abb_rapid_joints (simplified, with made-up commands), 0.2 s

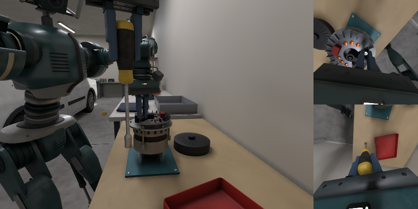R joints 115 49 -93 92 -72 104 -87, 468 -261 363, 0 2 -100, 75 66 1, 29. L joints 102 8 -104 91 -78 78 30, 419 -35 191, 0 0 -100, -78 -63 0, 9. Torso joints 403. Base. Camera 588 -521 327, -23 95 -19, 97 24 0
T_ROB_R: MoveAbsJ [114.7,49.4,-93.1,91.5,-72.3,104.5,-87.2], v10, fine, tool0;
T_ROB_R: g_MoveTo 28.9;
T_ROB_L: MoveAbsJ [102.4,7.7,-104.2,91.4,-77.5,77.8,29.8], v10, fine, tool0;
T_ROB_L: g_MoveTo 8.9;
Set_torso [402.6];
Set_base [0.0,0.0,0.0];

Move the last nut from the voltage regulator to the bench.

T_ROB_R: g_MoveTo 0.0;
T_ROB_L: MoveAbsJ [102.8,7.8,-103.9,91.4,-77.2,78.1,29.7], v30, fine, tool0;
T_ROB_L: g_MoveTo 23.9;
